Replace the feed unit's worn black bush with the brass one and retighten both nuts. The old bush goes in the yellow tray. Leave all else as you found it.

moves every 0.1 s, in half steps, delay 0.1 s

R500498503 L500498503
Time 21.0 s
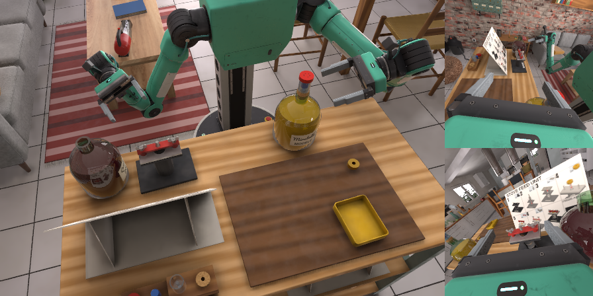C553 R421681427556516418419532451110e410756506 L566650414407536492493503600110e642698477

E510503
E535509
L503498503 E569518
E600527
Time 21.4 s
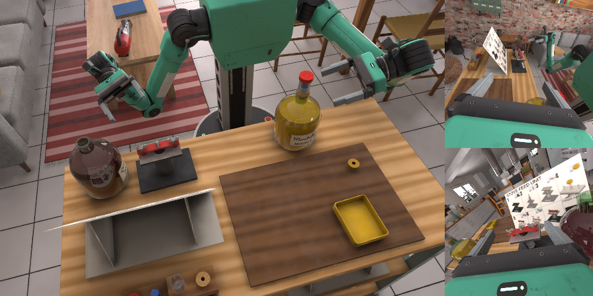C553 R421681427556516418419532451110e410756506 L566650414407536492493503600110e642698477

E620532
E622533
E606528
E573520
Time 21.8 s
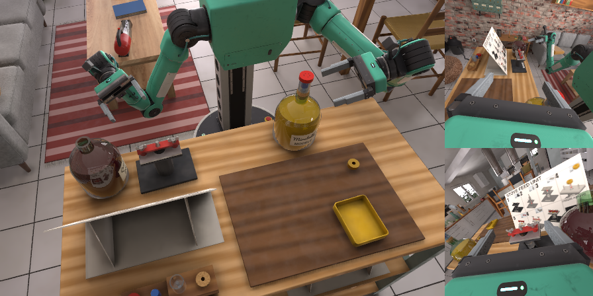C553 R421681427556516418419532451110e409756506 L566650414407536492493503600110e642697477

hold
R502498502
hold
hold
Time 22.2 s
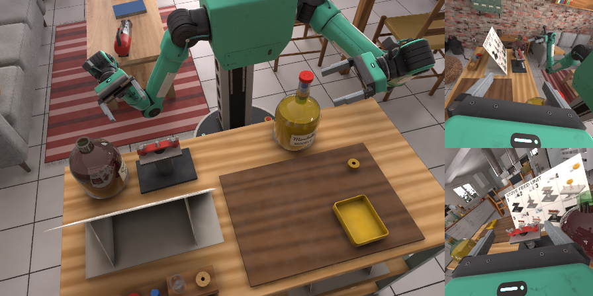C553 R421681427556516418419532451110e410756506 L566650414407536492493503600110e642697477

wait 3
R500494504 L500494504
R500484504e500486500 L500486504e498488500
R502472502e502472500 L500472502e498474500
R502460502e502462500 L502458502e498460500
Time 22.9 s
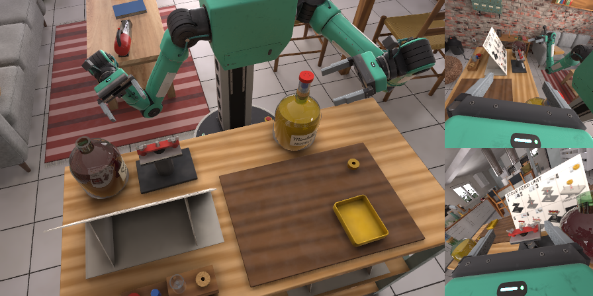C553 R421679427556516418419532451110e409753505 L566648414407536492493503600110e642695477

R500450502e494454496 L502450504e498454498
R500442502e488450492 L500444504e498450496
R500448504e494454494 L500450502e498454498
R502454504e500458498 L502456502e500456500
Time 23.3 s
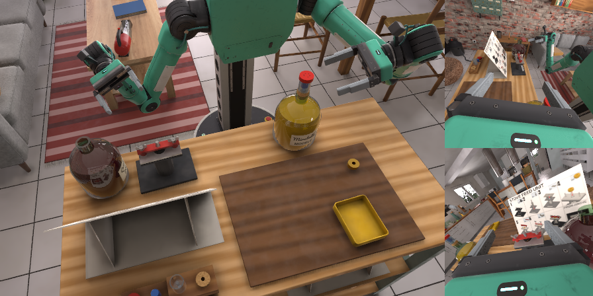C553 R421668427556516418419532451110e408743504 L566637414407536492493503600110e641684477

R502458502e502460500 L502458502e500460500
R502458502e500460500 L502456504e498460500
R500460502e502460502 L500460504e498462500
R500456504e500458500 L500458502e500460500
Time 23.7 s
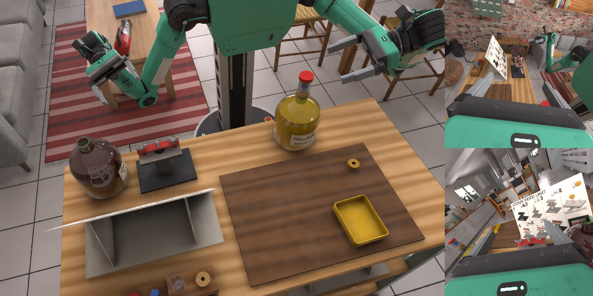C553 R422659427556516418419532451110e408734505 L566628414407536492493503600110e641676477

R502456504e502458500 L502458502e500458500
R502454502e500456498 L502454504e500456500
R502456502e500458498 L502456504e498458500
R500458504e500460498 L502456502e498460498
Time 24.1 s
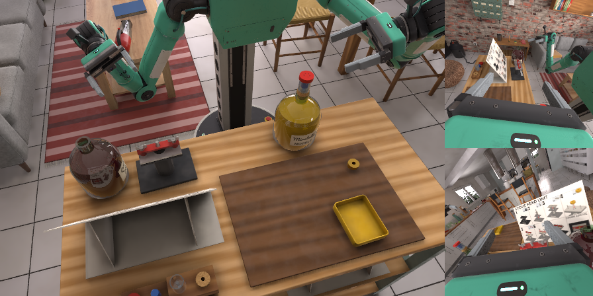C553 R422650427556516418419532451110e408725505 L566620414407536492493503600110e642666477

R500462504e504462502 L500462502e498464500
R500470502e512466506 L500472504e500470504
R502484502e512482506 L502486504
hold
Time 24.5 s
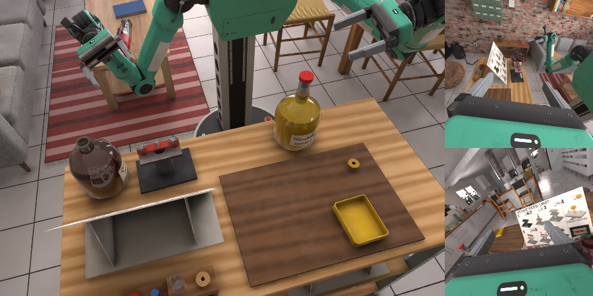C553 R421643427556516418419532451110e410718506 L566613414407536492493503600110e642660477

hold
L500496502
hold
hold
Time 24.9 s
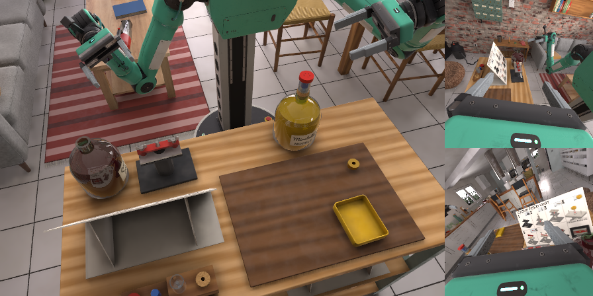C553 R422643427556516418419532451110e410719506 L566613414407536492493503600110e642660477

B500498493
B500494478
B500489461
B499486448
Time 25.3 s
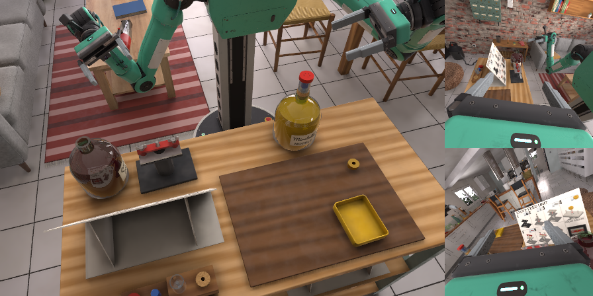C553 R416643431552516416417532455110e405719512 L560613411407536496497503600110e635660469

B499484441
B499484442
B499486451
B500491467
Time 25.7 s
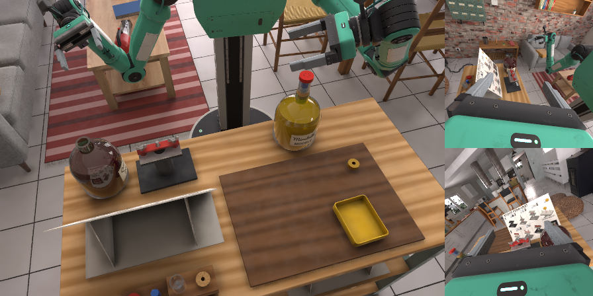C553 R389643448537516409411533469110e394719529 L527613405408537512514503599110e613660449

B500496484
hold
hold
hold
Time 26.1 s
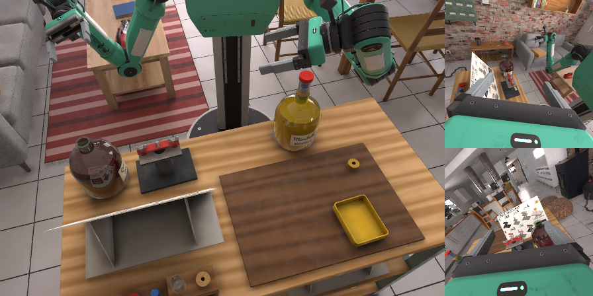C553 R384643453533516407409532473110e392719532 L521613404408536516518503598110e610660447

hold
L498498502
R504496501
R511494495500498498500
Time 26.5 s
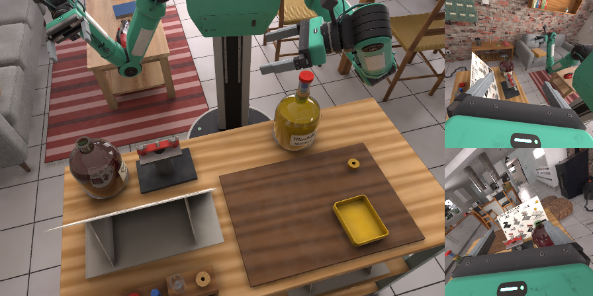C553 R384643453533516407409532473110e392718532 L520613404408536516518503598110e610660446

R516492490501496496500
R521490483501492496500e493496477
R526486478501490494500e490494467
R535484472502488491500e488492464
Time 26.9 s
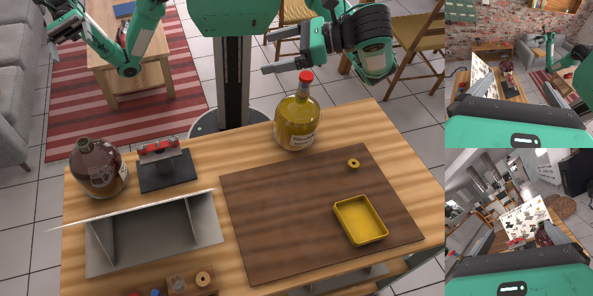C553 R387642450538515409412535469110e391718527 L521613404408536516518503598110e610660447

R542480468504486489500e484488458
R549478464506484488500e483484453
R557476462508484488500e482480449
R563474461509482488500e481476443
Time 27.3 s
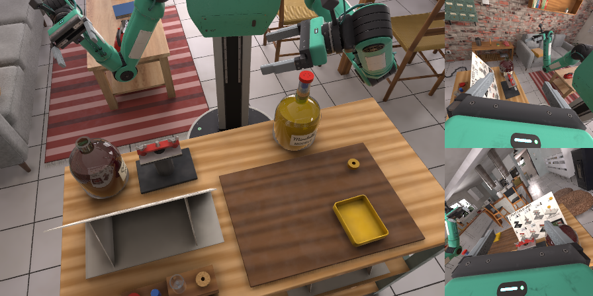C553 R396638442549515414419543462110e387715518 L521613404408536516518503598110e610660447

R569472460512480489500e478472439
R575470460514480491500e477470436
R580470463516480490500e477464436
R585472466519480492500e475458436
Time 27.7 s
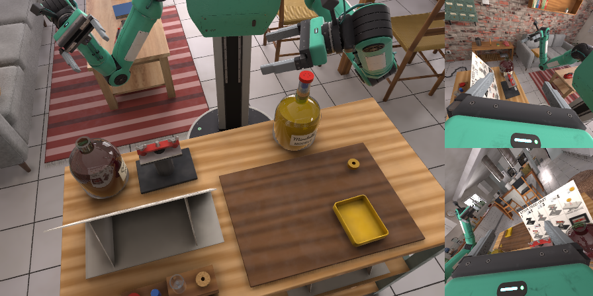C553 R411632433562519424428554455110e382708505 L521613404408536516518503598110e610660447

R587476470521482493500e475452436
R588480472524484497500e476448438
R587484476526486498500
R586490480529490502500
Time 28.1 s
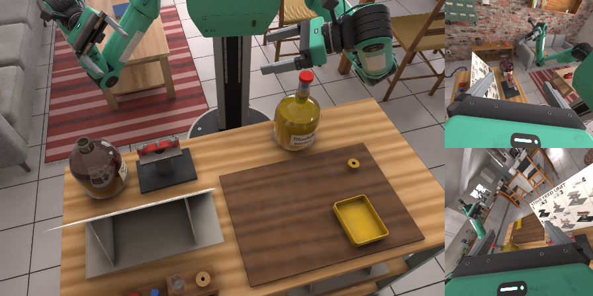C553 R430628426572528437437564457110e377697492 L521613404408536516518503598110e610660447

R580498484531494503500e473434447
R575504485534496505500e472430451
R567512487534500507500e474426457
R558518487535506508500e473424463
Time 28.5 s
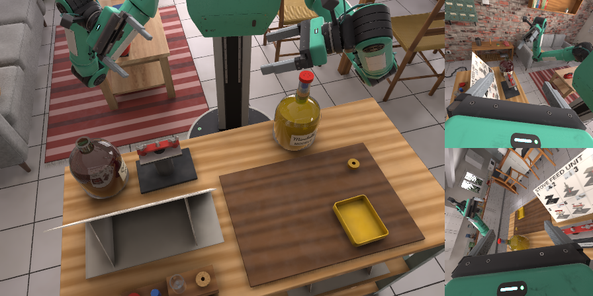C553 R446629421573544449436571470110e371682481 L521613404408536516518503598110e610660447

R547526489537512510500e476424468
R535532490536516512500e476424477
R522536489536520512500e476424483
R509540488534524513500e473426492
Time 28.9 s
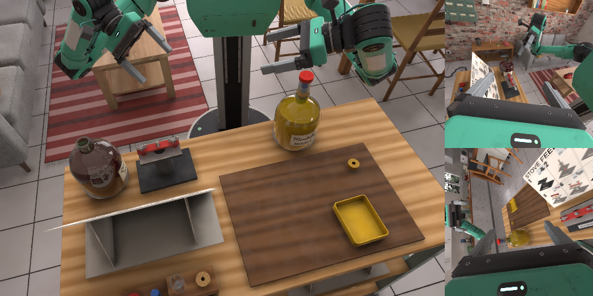C553 R456635418564563457429570496110e365665476 L521613404408536516518503598110e610660447

R499542488531528511500e477430497
R487542489531532511500e478434501
R477544489529534512500e481436504
R469544489527536510500e480442511
